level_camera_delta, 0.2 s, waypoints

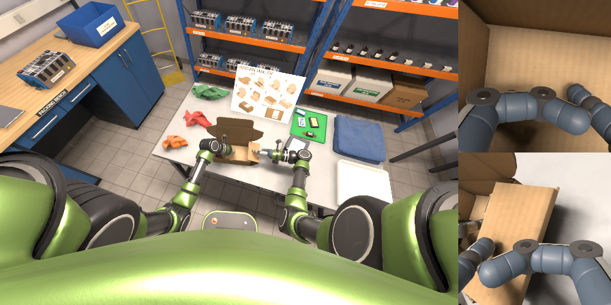R 181 807 416, -62 61 50, 78 55 29, 23, tips 0 -45 145, 12 -21 98, -12 11 147. L -30 848 437, -3 92 39, 99 7 -9, 21, tips 0 38 146, 12 21 98, -12 -20 147. Base. Camera 872, 0 89 45, 100 0 0

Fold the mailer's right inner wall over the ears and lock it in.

R480495505492505493501t500500500i500500500m500500500 L499512498499500500502t500502501i500500500m500500501 B500500500
